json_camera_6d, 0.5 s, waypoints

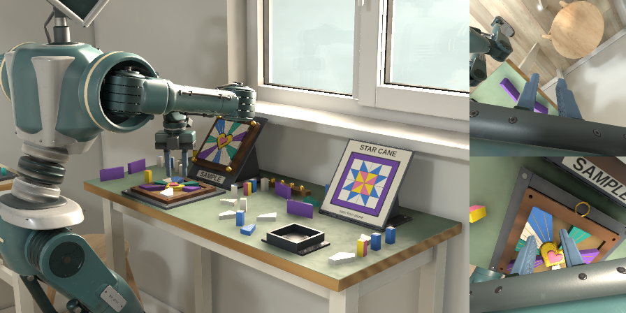R -169 46 1956, 2 97 24, 99 2 -13, 36. L -488 -104 2137, 2 97 24, 18 -24 95, 28. Base. Camera 572, -2 -97 -25
{"right": {"position": [-0.169, 0.046, 1.956], "rotation": [0.133, -0.243, 0.961, 0.991, 0.016, -0.133], "gripper": 0.036}, "left": {"position": [-0.488, -0.104, 2.137], "rotation": [-0.984, -0.024, 0.178, 0.179, -0.239, 0.955], "gripper": 0.028}, "base": [0.000, 0.000, 0.000]}

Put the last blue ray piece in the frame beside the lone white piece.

{"right": {"position": [-0.130, 0.045, 1.873], "rotation": [0.772, -0.170, 0.612, 0.635, 0.179, -0.751], "gripper": 0.032}, "left": {"position": [-0.488, -0.104, 2.137], "rotation": [-0.984, -0.024, 0.178, 0.179, -0.239, 0.954], "gripper": 0.028}, "base": [-0.001, 0.000, 0.000]}
